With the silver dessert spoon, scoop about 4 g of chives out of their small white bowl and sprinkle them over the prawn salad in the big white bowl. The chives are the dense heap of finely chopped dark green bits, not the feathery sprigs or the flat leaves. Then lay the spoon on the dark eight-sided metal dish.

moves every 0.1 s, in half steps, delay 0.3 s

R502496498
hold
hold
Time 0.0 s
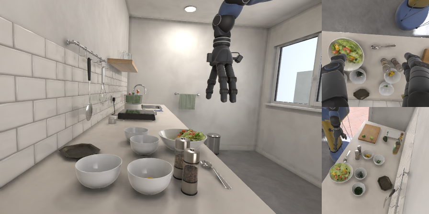C505 R554499408500600500507500400152t500408677i515590678m485590678e659375417

R504498498
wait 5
Rt500501500i500499500m500499500
R507498493502506502500t500509500i500491500m500491500
R513500489502510502500t500512500i500488500m500488500
R517500488502514502500t500511499i500489499m500489499
R517500486502516502500t500508499i500490499m500490499
R518502484502518500500t500507500i500489500m500489500
R518504484504520500500t500506500i500488500m500488500
R518506482504520502500t500506500i500488500m500488500
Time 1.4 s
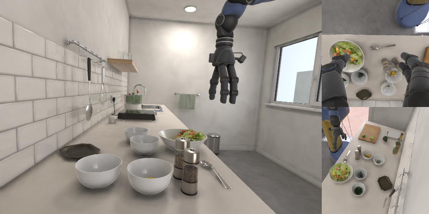C505 R556500407499600501500501400136t500420677i515578678m485578678e661375418

R520506480504522502500t500507500i500488500m500488500
R522506482504524502500t500508500i500488500m500488500
R522510480504524502500t500508500i500488500m500488500
R520512478502524502500t500509500i500488498m500488498
R520512478502526504500t500509500i500488493m500488493
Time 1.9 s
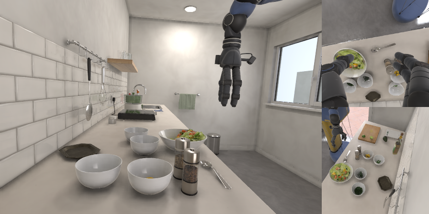C505 R561502403499600505481505402108t500430677i515561678m485561678e664376419

R520514478504528504500t500510500i500488487m500488487
R520516478504528502500t500510500i500487485m500487485
R518520476504528502500t500510498i500489489m500489489e486504503
R516522476504528502500t500512490i500490494m500490494
R514524476504528504500t500512485i500493498m500493498
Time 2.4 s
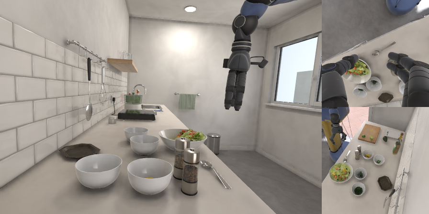C505 R566506398498600509458507410075t500443677i515541671m485541671e665378420

R512528477504528504500t500512485
R511532475502528504500t500510491
R507534475502528504500t500508496
R505536475502528504500t500506499i500499500m500499500
R501538476502528504500t500496503
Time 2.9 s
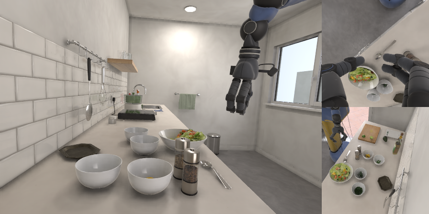C505 R569513392499599514435510425042t500463663i515527660m485527660e660379421

R499544476502528504500t500502500i500493498m500493498
R495548476502526504500t500503499i500499500m500500501
R490552479502524504500i500501500m500501500e439526509
R486556479503524506500i500503501m500503501
R482560478503524506500t500501500
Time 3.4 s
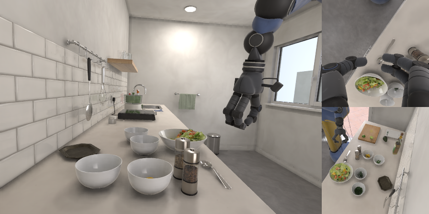C505 R570524386500599516417509445034t500468660i515525660m485525660e648383424

R480564478501524508500
R474566483501520508500e442582536
R472566485501518508500e446590538
R470568485499516508500
R466568484499514508500
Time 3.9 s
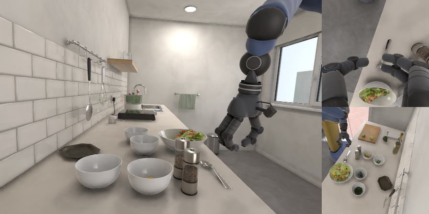C505 R565541381500598519406506466030t500473659i515525660m485525660e627391425

R468558487501510506500
R483530492500504504500
R498506496
hold
R504496498498500502500
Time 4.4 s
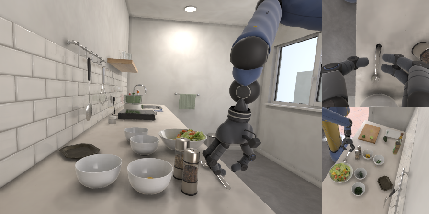C505 R556559378498598519402502481030t500473659i515525660m485525660e609406427

R500496498
hold
hold
hold
R504496498
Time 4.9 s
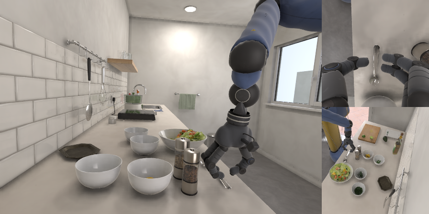C505 R555560378496598518402500481030t500473659i515525660m485525660e609407428

R506494497
hold
hold
hold
R500500498
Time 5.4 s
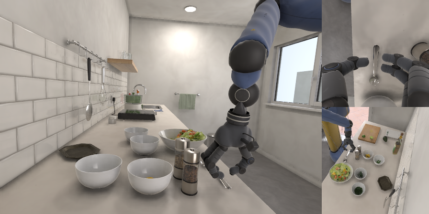C505 R555560377496598518402500481030t500473659i515525660m485525660e610407428

R500504500
R500508500
R502508500
R500508500
R500508500
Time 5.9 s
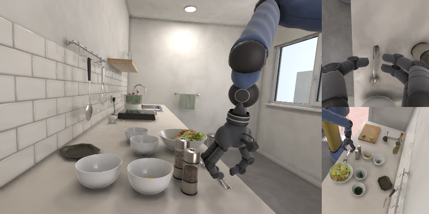C505 R555561378496598518402500481030t500473659i515525660m485525660e609408428

R500508500
R502508500
R502508500
R502506498
R502506498
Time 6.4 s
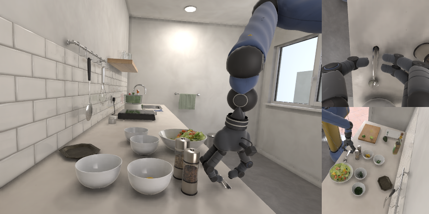C505 R555564378496598518402500481030t500473659i515525660m485525660e608410428

R502506498
R502506498
R502506498
R502496498
hold
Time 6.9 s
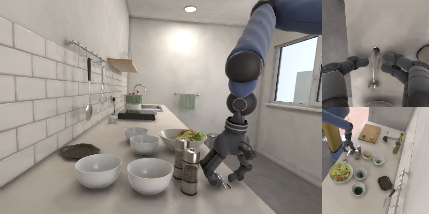C505 R555567378496598519402500481030t500473659i515525660m485525660e606411428

Ri500501501
hold
hold
hold
Rt500504500i500497500m500497500
Rt500505500i500495500m500495500
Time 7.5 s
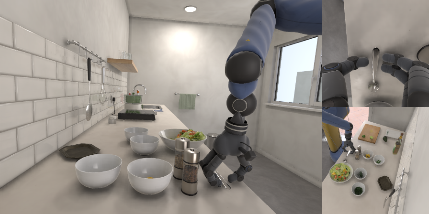C505 R555567378496598518402500481030t500473659i515525660m485525660e606411428

Rt500505500m500495500
Rt500504500i500495500m500495500
Ri500495500m500495500
Rt500503500i500495500m500495500
Rt500503500i500495500m500495500
Rt500504500i500495500m500495500
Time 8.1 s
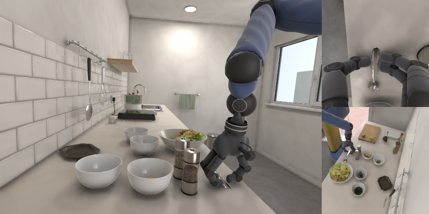C505 R555567378496598518402500481020t500478659i515521660m485520660e606411428

Rt500504500i500495500m500495500
Rt500504500i500495500m500495500
Rt500501500i500499500m500495500
Rt500500499m500498500
Rt500503498i500498499m500498498
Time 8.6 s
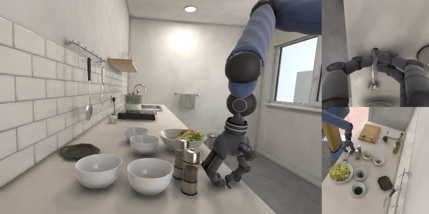C505 R555567378496598518402500481008t500483659i515513660m485513660e606411428

hold
Ri500497499m500498498
hold
hold
R502490498m500497499
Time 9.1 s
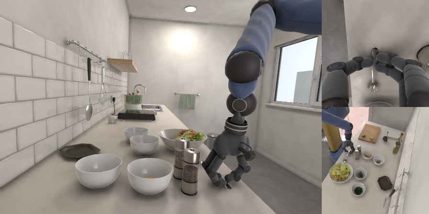C505 R555567378496598518402500481005t500484658i515512660m485511660e606411428

R502480500
R502470500500500502500
R502464502500502504500
R503458506498504504500
R501454508497504506500
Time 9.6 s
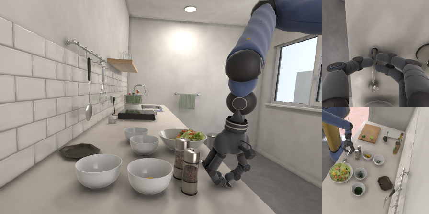C505 R555565378496598518402500481004t500484659i515511660m485510660e607411429

R497450512497504508500
R494448515497506508500e564496519
R490446517495508509500e561480508
R486444520495508509500e565484509
R482444522493508509500e568498513
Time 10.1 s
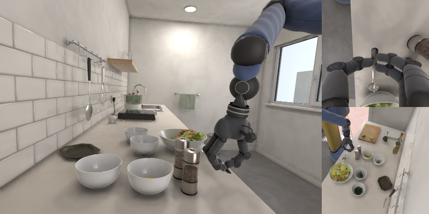C505 R554554381491598516402494484004t500484659i515511660m485510660e622409433

R477446527493510509500
R471448529491510509500
R465450532489510509500
R459452533489510509500
R453454535489510507500
